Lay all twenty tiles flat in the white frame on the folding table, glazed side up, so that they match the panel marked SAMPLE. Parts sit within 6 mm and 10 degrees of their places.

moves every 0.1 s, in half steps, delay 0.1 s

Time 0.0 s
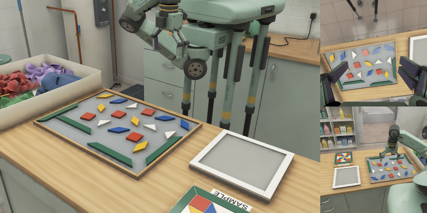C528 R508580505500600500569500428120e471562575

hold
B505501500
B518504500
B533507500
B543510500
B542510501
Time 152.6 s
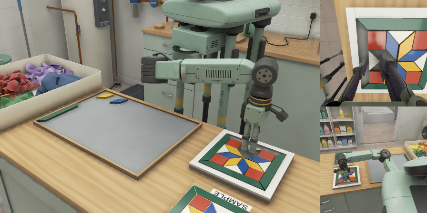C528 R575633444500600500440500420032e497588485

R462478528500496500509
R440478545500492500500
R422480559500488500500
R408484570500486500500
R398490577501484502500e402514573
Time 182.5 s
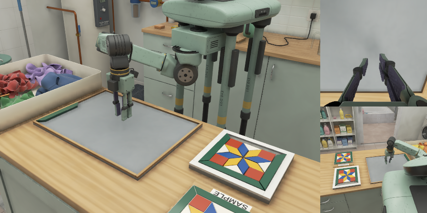C528 R461626483500600500580500441030e446589571

R383500547e511492553
R384500549e511486546
R380500550e506500535
R381506548e500514522
R383508547e498512510
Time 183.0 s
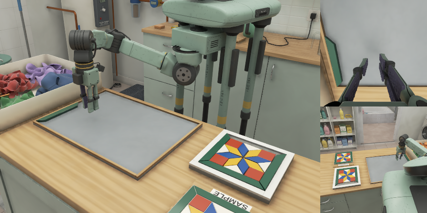C528 R429627496501600500580499441030e447590582

R395510541
R412512535
R435516526
R454516516
R473512509
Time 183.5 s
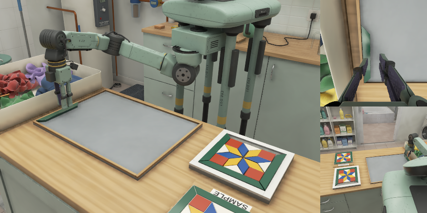C528 R406629505501600500580499440030e447592582

R487510504
R496506500
hold
hold
hold
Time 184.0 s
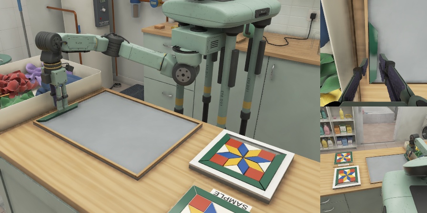C528 R402631506500600500580500441030e446593582

R500500500
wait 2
R500510500
R503520501500502500500
R501524502
R500518500
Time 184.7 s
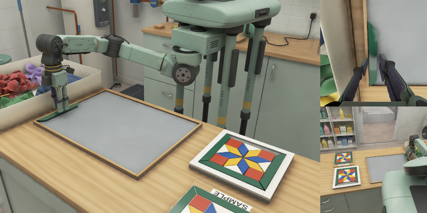C528 R403634507500600500580500440030e446594582

R500512500
hold
R504500498
R508500494
R513500489
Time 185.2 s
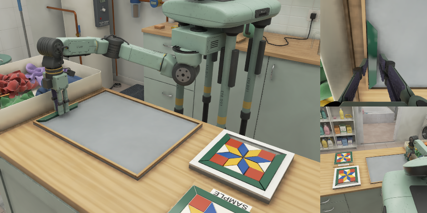C528 R403636506500600500580500440030e446596583

R516502488
R516502488
R514500488
R506498495
R496494502
